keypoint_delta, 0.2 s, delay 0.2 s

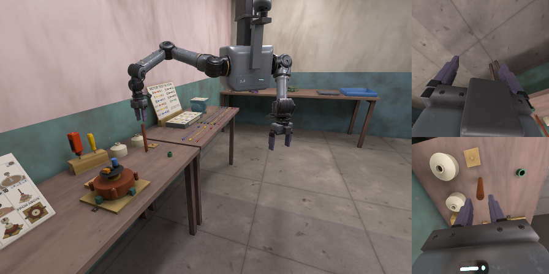R -416 340 1159, 0 100 0, 93 0 -38, 36. L 369 426 894, 0 100 0, -93 0 -37, 94. Base. Camera 1374, -1 38 93, 100 3 0

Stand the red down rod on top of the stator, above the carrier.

R500510500500500500500500500 B500500500
